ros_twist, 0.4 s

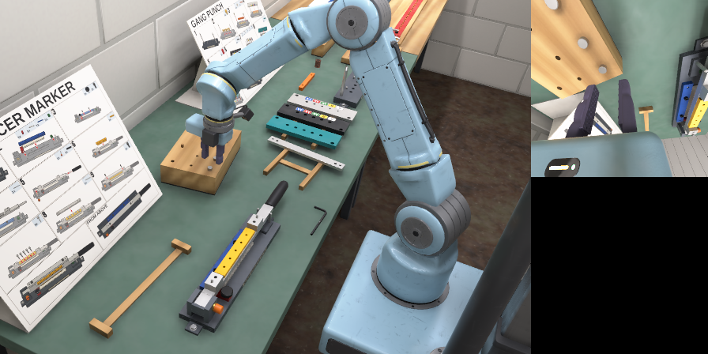R 554 -32 966, 0 0 -100, -100 8 0, 29. Base. Camera 85 862 1717, 28 -73 -62, -90 -42 9

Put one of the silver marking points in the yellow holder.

twist: {linear: {x: 0.029, y: -0.034, z: 0.002}, angular: {x: -0.01, y: 0.00, z: -0.03}}
gripper: {position: 0.029}
cmd_vel: {linear: {x: 0.000, y: 0.000}, angular: {z: 0.000}}
